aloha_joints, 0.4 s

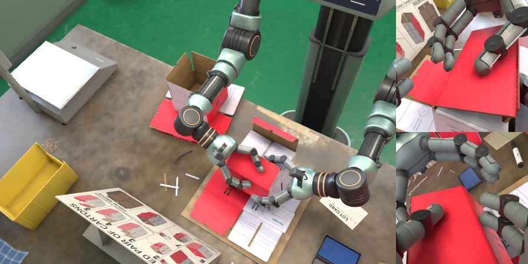R joints 27 -5 67 60 -86 37, 577 13 212, 6 90 -42, 84 -28 -47, 38, tips 0 -28 145, 12 27 146, -12 27 146. L joints 18 1 78 65 -81 16, 568 41 207, 21 -89 -41, -96 -26 7, 104, tips 0 61 145, 12 -60 147, -12 -60 146. Torso joints 894. Base. Camera 943 203 1151, -37 -36 -85, -55 83 -12
[0.320, 0.026, 1.367, 1.141, -1.412, 0.273, 0.83, 0.000, 0.061, 0.145, 0.012, -0.060, 0.147, -0.012, -0.060, 0.146, 0.474, -0.081, 1.161, 1.055, -1.505, 0.643, 0.30, 0.000, -0.028, 0.145, 0.012, 0.027, 0.146, -0.012, 0.027, 0.146, 0.894, 0.000, 0.000, 0.000]

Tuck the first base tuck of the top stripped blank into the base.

[0.309, 0.027, 1.383, 1.141, -1.414, 0.279, 0.82, 0.000, 0.060, 0.145, 0.012, -0.061, 0.147, -0.012, -0.061, 0.146, 0.475, -0.081, 1.155, 1.058, -1.507, 0.624, 0.30, 0.000, -0.029, 0.145, 0.012, 0.027, 0.146, -0.012, 0.027, 0.147, 0.893, 0.000, 0.000, 0.000]
